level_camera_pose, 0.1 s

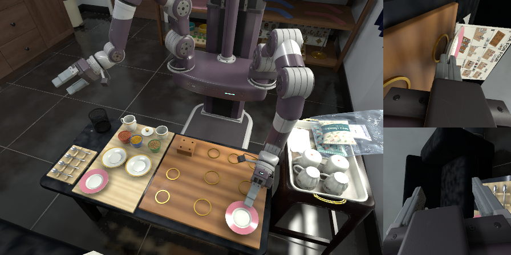R -475 505 686, -80 34 -50, -2 81 58, 85. L 192 767 354, -47 42 -77, -22 -91 -36, 3. Base. Camera 822, -1 73 69, 100 1 0
R381626422420534450498581558085 L548692339453542423478409464003 B500500500

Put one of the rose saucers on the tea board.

L548693339453542423478409464000
